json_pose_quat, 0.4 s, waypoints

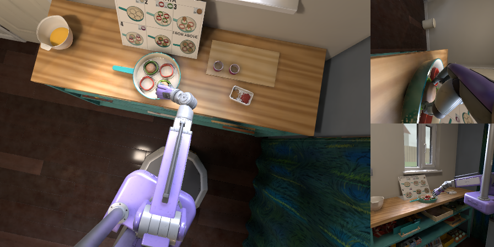R 556 300 38, 55 40 -73, -60 80 0, 22, tips 13 16 122, 15 75 123, 7 33 70, -7 29 64, -17 31 57. Base. Camera 364 61 1105, 7 4 -100, 47 -88 0
{"arm": {"position": [0.556, 0.300, 0.038], "rotation": [0.346, -0.292, 0.884, 0.114], "gripper": 0.022, "thumb": [0.013, 0.016, 0.122], "index": [0.015, 0.075, 0.123], "middle": [0.007, 0.033, 0.070], "ring": [-0.007, 0.029, 0.064], "little": [-0.017, 0.031, 0.057]}, "base": [0.000, 0.000, 0.000]}

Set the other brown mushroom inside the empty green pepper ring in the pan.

{"arm": {"position": [0.556, 0.300, 0.040], "rotation": [0.346, -0.290, 0.885, 0.115], "gripper": 0.024, "thumb": [0.014, 0.015, 0.122], "index": [0.015, 0.076, 0.123], "middle": [0.007, 0.032, 0.070], "ring": [-0.008, 0.029, 0.063], "little": [-0.016, 0.031, 0.057]}}
